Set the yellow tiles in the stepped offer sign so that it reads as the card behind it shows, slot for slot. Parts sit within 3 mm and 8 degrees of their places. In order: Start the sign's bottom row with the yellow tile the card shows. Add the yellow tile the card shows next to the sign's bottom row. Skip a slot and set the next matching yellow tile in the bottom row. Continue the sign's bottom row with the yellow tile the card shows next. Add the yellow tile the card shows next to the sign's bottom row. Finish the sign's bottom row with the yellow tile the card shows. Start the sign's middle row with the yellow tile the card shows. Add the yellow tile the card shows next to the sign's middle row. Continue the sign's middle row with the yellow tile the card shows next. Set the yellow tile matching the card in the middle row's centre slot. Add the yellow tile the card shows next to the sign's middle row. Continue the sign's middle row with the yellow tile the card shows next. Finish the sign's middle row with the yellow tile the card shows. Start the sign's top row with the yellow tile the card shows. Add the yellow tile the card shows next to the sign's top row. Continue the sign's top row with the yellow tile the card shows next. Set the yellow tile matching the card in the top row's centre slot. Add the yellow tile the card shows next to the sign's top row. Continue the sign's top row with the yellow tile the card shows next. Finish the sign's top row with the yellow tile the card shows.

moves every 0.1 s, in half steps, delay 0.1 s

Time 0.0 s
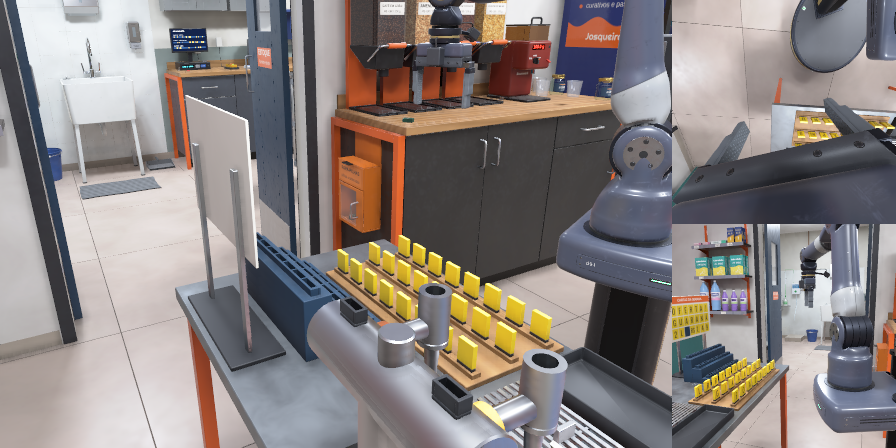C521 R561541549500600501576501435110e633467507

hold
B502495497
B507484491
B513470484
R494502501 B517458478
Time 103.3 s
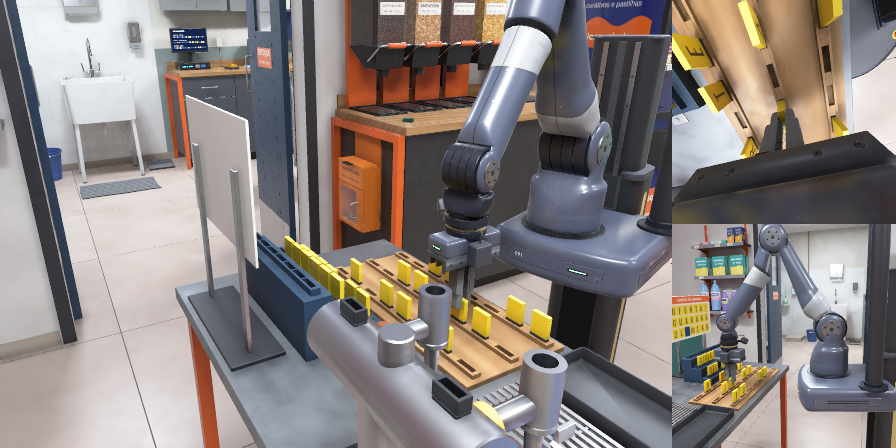C521 R552609443500600501587500549007e585479474

hold
hold
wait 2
R499476504
R492452506
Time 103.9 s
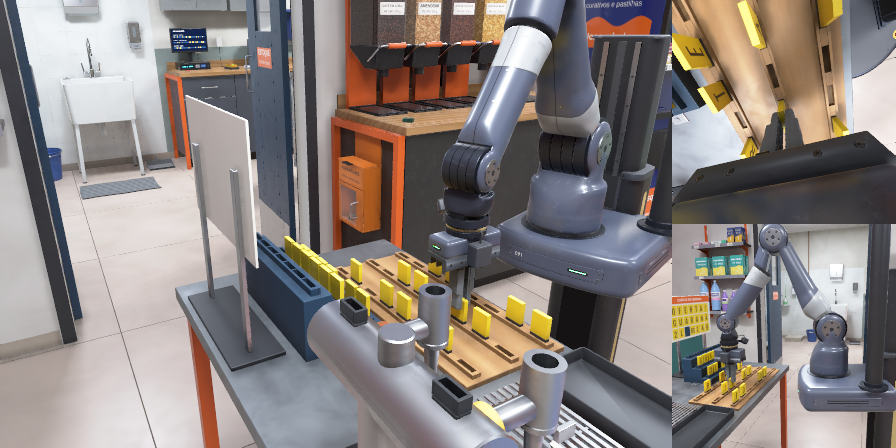C521 R552609443499600500587500549007e585479474

R465446518
R436448534
R418452544
R413456547
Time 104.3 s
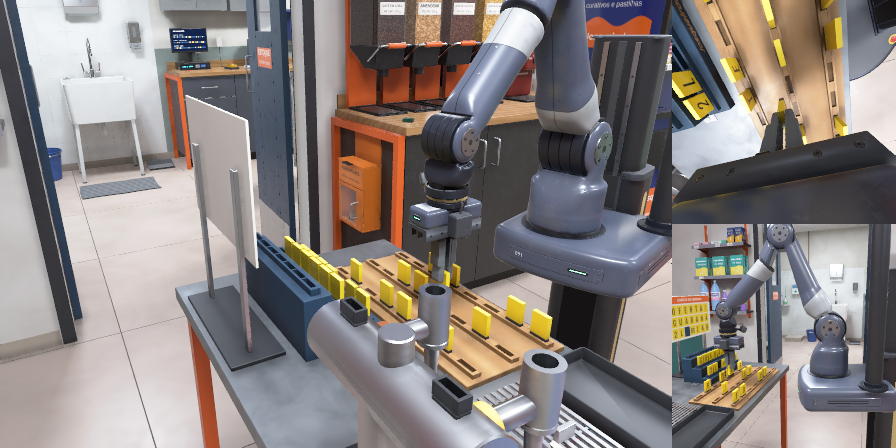C521 R542597449500600500587500549007e587475482

R413458547
R411456549500500502500
R413458547
R411458547
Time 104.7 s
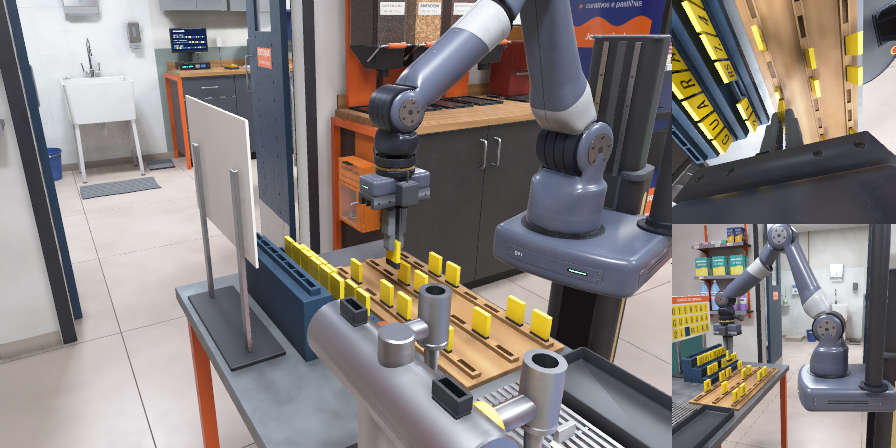C521 R523587459500600500587500549007e583475488

R411458549
R415458548
R411458547
R413458547
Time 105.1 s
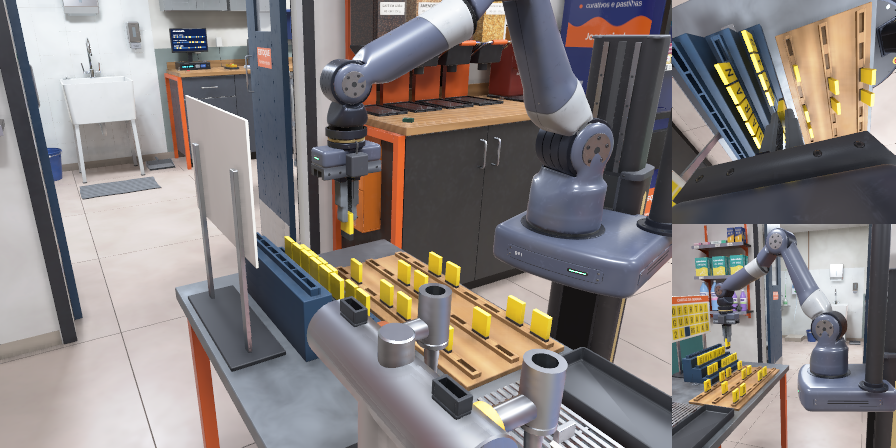C521 R504578470500600500587500548007e575478492

R412458549
R413460547
R414482544
R423510538
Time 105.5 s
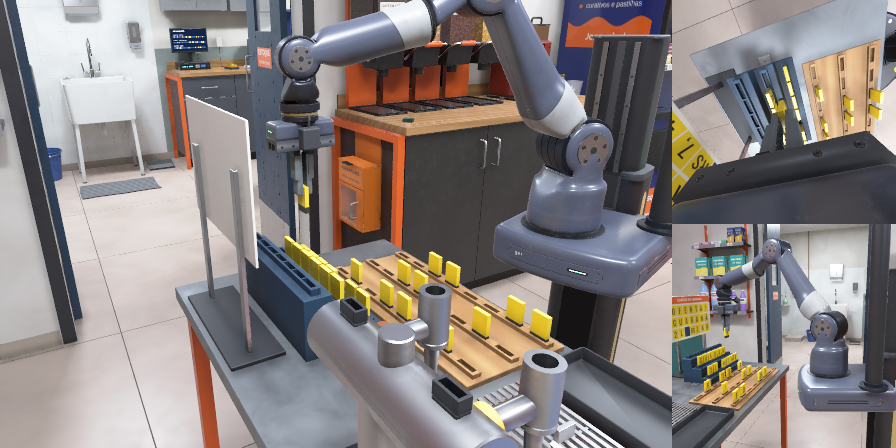C521 R484569480500600501588500548007e565485496

R452552522
R483582504500500502500
R499584496
R501562496
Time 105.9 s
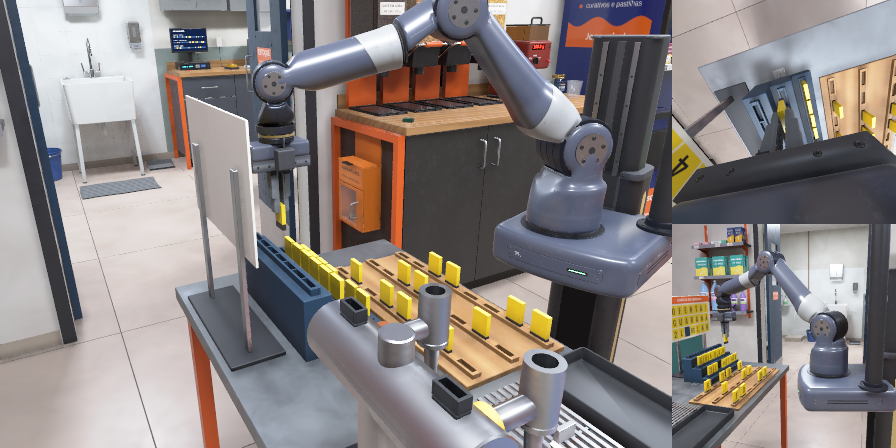C521 R475582484500600501587500548007e554494497

R502540499
R502520499
R502506499
hold
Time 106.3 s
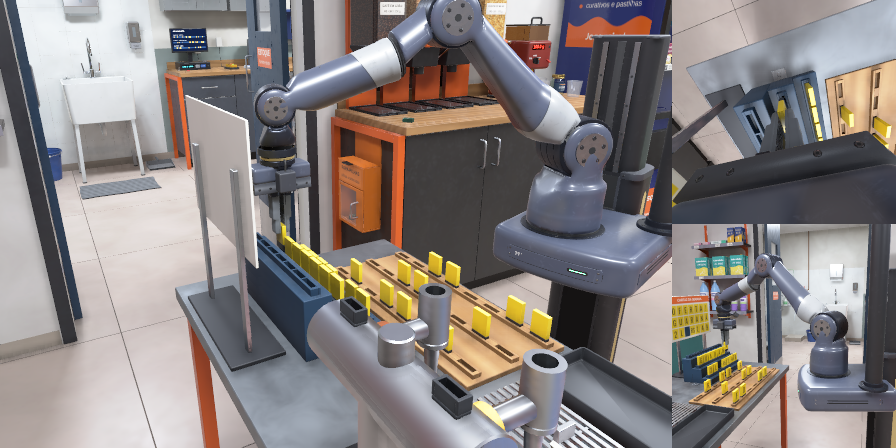C521 R475590484499600500587500549007e552497496

hold
hold
hold
R504498501
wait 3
R502502500
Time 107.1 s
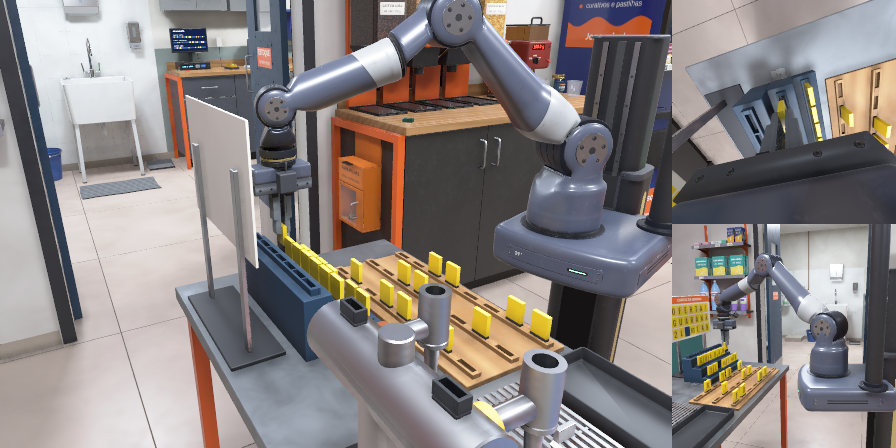C521 R475590483499600500587500548007e552497496

R501506502
R501510502
R502512500
R504516501
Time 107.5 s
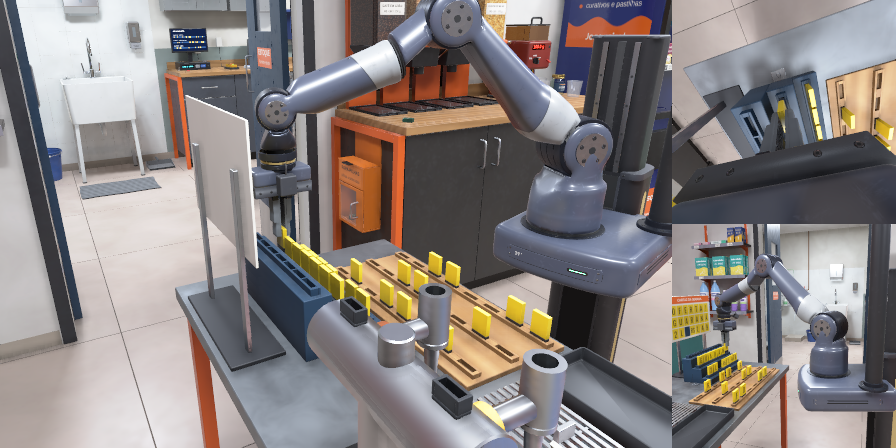C521 R475591484499600500587500548007e551497496

R502516500
R502510500
R502502500
hold
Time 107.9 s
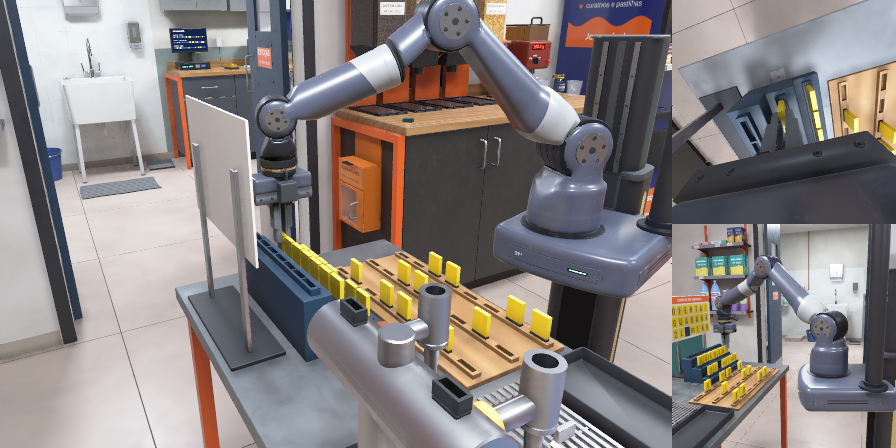C521 R475594484499600501587501549007e551498496

hold
R502500500500500500513
hold
hold
hold
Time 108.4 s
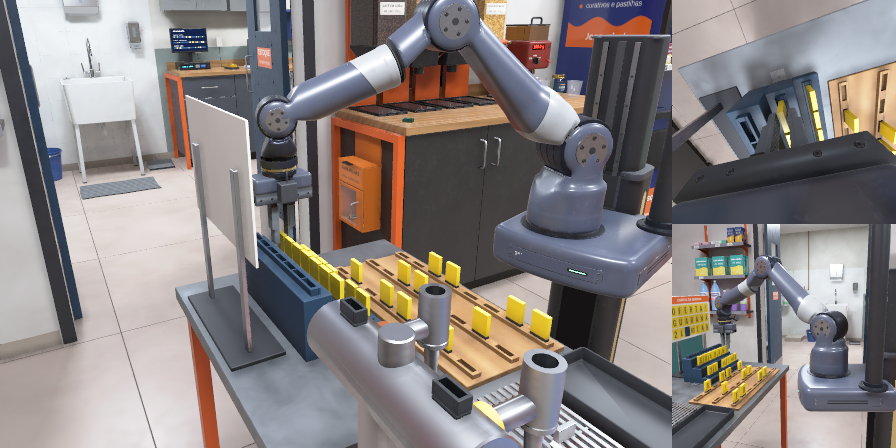C521 R475595484499600501587500549016e551498496

R502486500
R502462500
R511440496
R531430489
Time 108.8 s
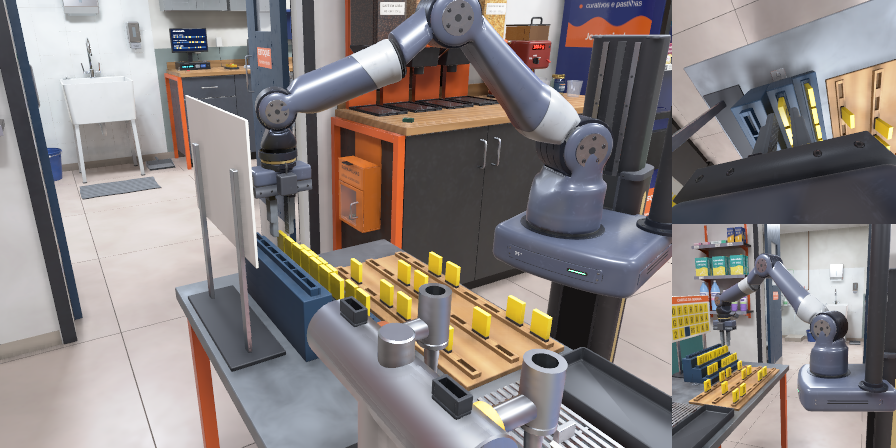C521 R476589483499600501587501548020e552497496

R557446476
R584480466
R600508460
R604518459
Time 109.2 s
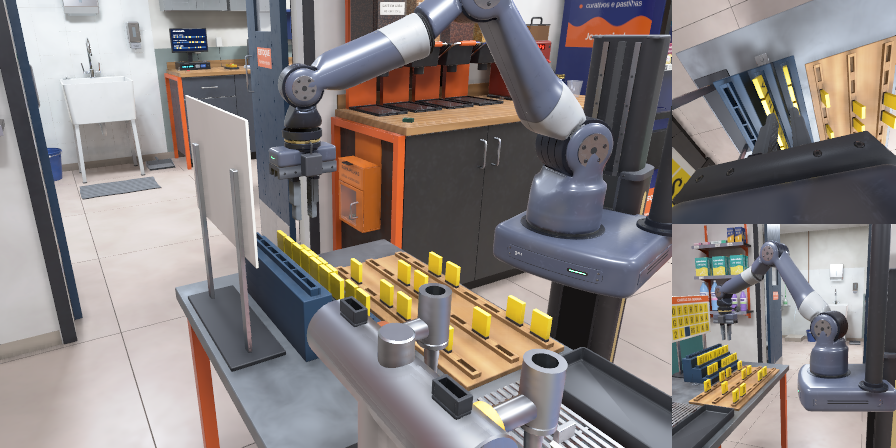C521 R487581479499600501587501548020e562487495

R604520459
R602520460
R599520462
R600520460
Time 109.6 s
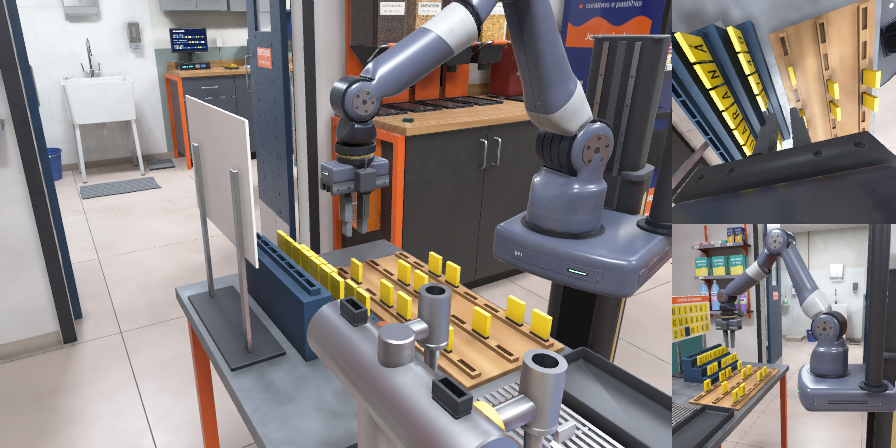C521 R512586468499600501587501549020e575478492

R600520460
R599520462
R602520460500500498500
R602520460
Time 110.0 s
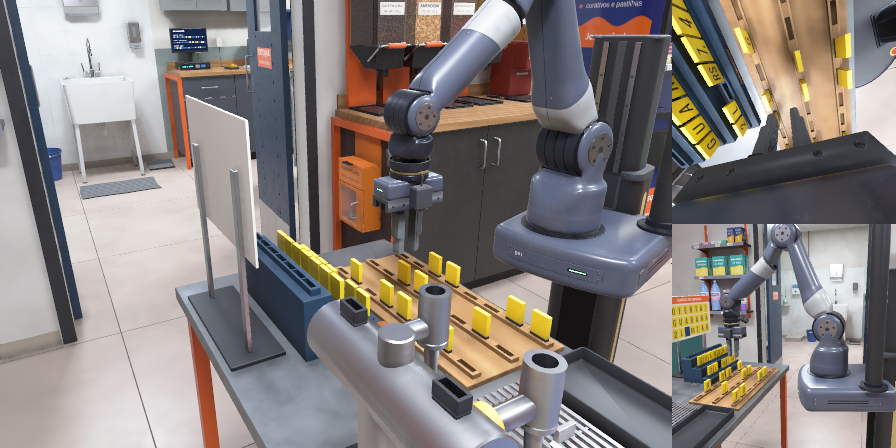C521 R534591459499600501587501549020e586474489

R597520461
R600520460
R598520459
R597522461
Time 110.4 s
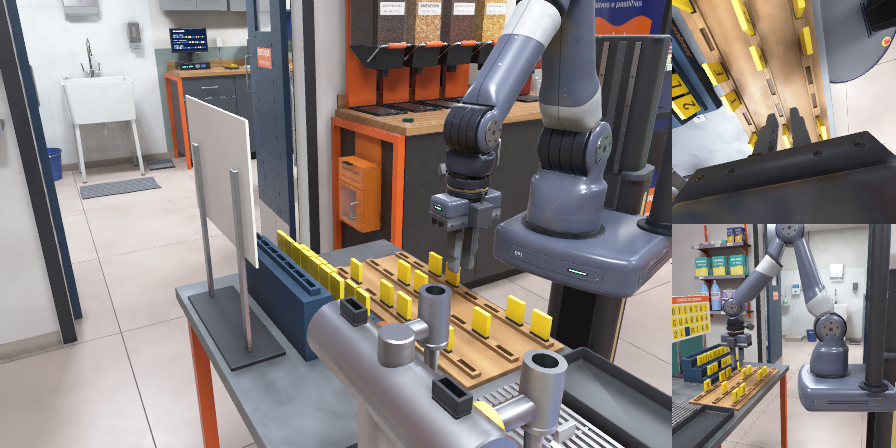C521 R556596449499600501587501549020e594472485

R584520466
R568518473
R543514481
R525512489
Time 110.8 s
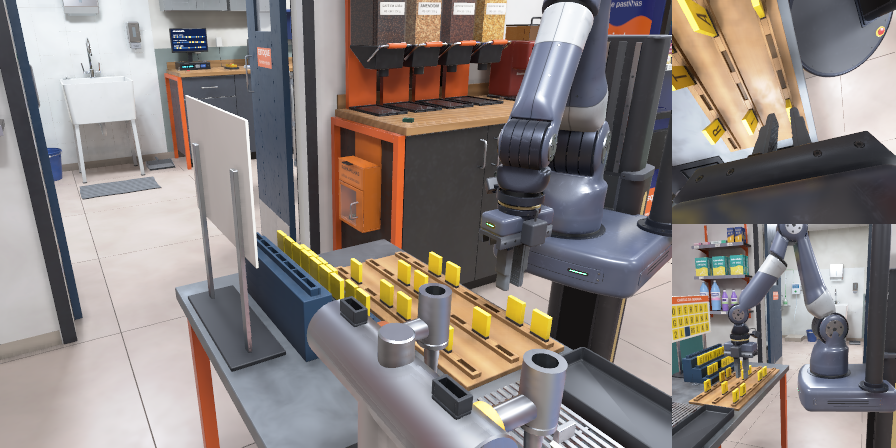C521 R573600442499600501587501549020e600471481

R509506496
R504502499
hold
hold
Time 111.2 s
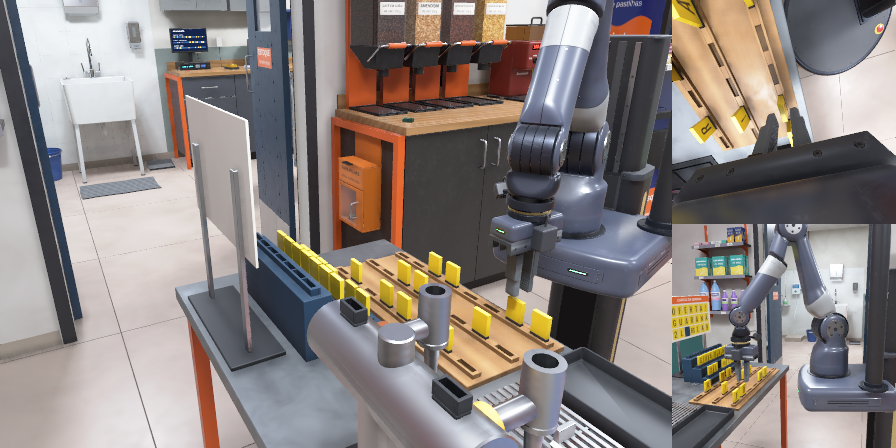C521 R575602441499600500587501549020e601472479

hold
hold
R498500501
hold
R498500501
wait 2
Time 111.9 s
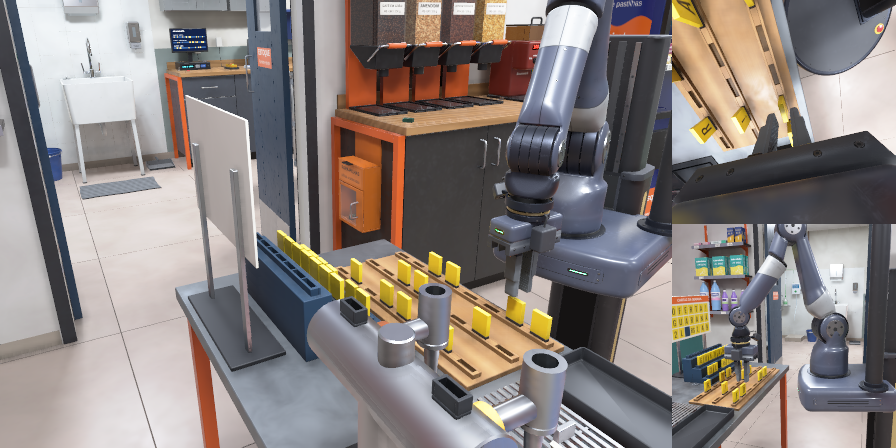C521 R575602441499600500587500549020e601472479

R500518500
R500534500
R500534500
R500522500
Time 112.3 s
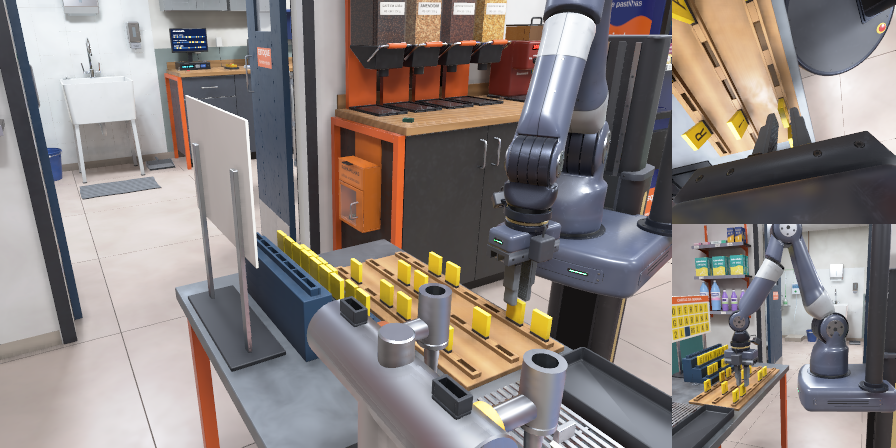C521 R575606441499600500587500549020e598474475

hold
R500502500
hold
hold
R500498502500500500480
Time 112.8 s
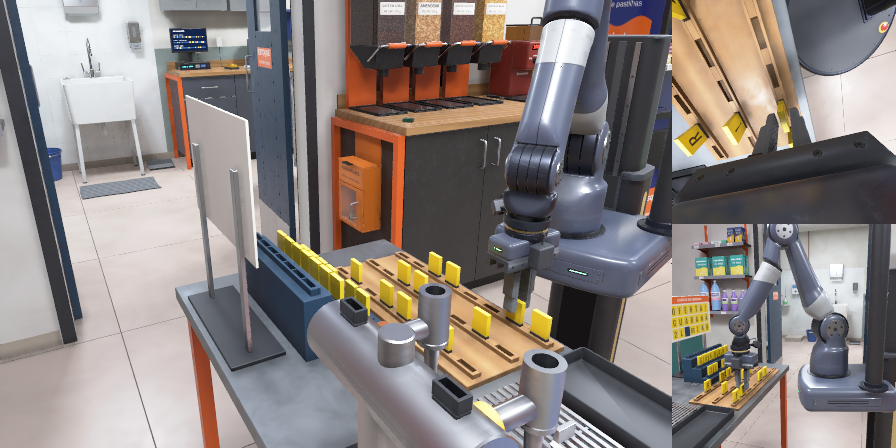C521 R575609440499600500587500549020e597475473

hold
hold
hold
hold
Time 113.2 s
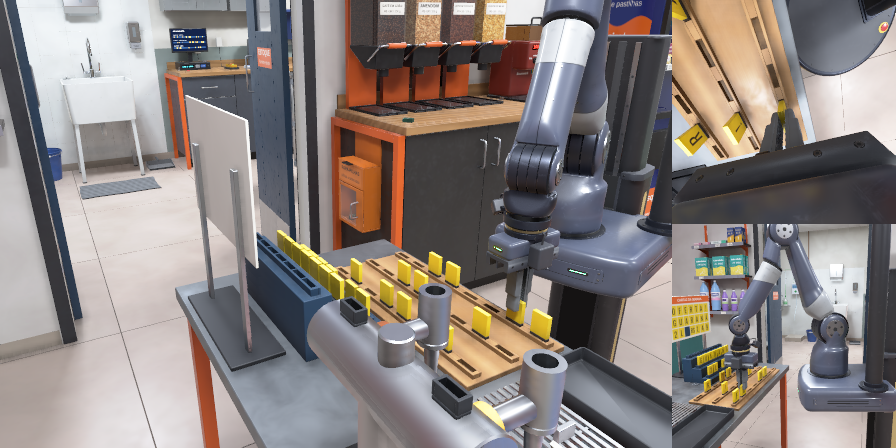C521 R575609440499600500587500549007e597475473

hold
R500476502
R494450501
R470438497
R442438493
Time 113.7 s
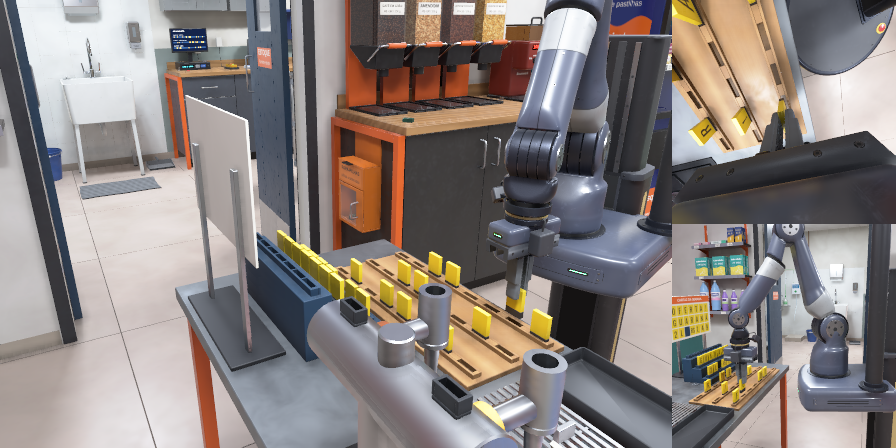C521 R573601440499600500587501549007e599473477

R418452491
R402464489
R394472488
R392474487
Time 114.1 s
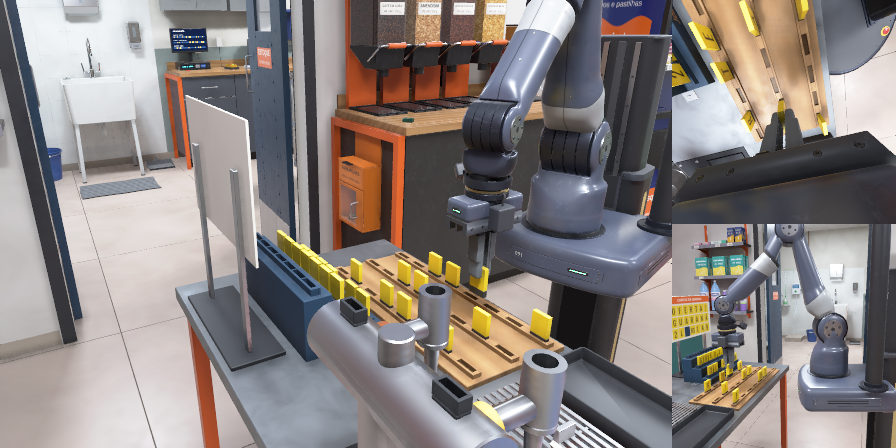C521 R554591438500600500587500549007e596472482

R392474487
R394474488
R396474488
R394474488
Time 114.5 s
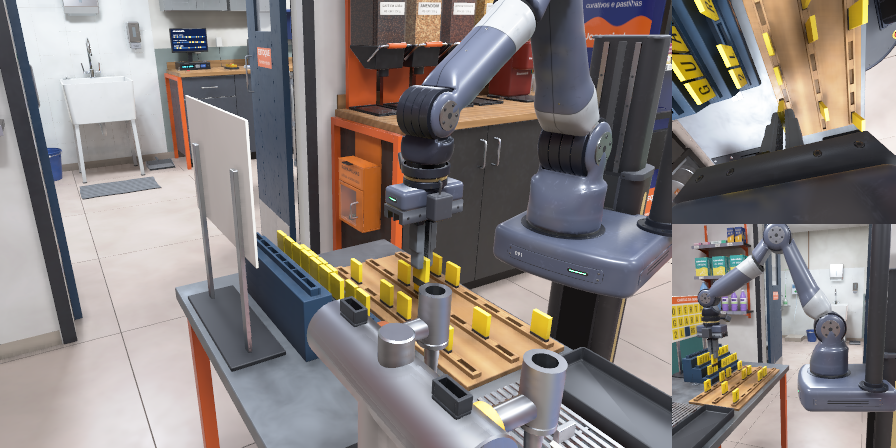C521 R531586436500600501587500549007e586477479

R396474488
R396474488500500502500
R395474486
R400478487
